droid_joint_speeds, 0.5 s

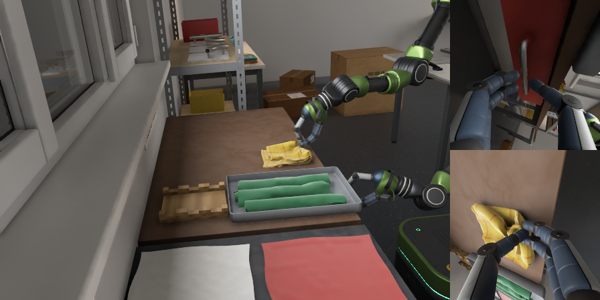R joints -26 31 66 -29 -37 -143, 745 60 830, 40 10 -91, -91 -6 -41, 0, tips 0 -2 141, 12 5 147, -12 -3 144. L joints 21 11 49 135 -67 40, 655 266 734, 87 -37 -33, 30 -13 94, 15, tips 0 15 142, 12 -17 144, -12 -18 144. Torso joints 568. Base. Camera 1076 1332 1370, -4 -92 -39, -99 7 -7

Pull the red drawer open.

[0.00, 0.00, 0.00, 0.00, 0.00, 0.00, 1.00, 0.000, 0.000, 0.000, 0.000, 0.000, 0.000, 0.000, 0.000, 0.000, -0.09, 0.24, -0.45, 0.13, -0.11, -0.21, 0.77, 0.000, 0.019, 0.007, 0.000, -0.014, 0.005, 0.000, -0.013, 0.005, 0.000, 0.000, 0.000, 0.000]
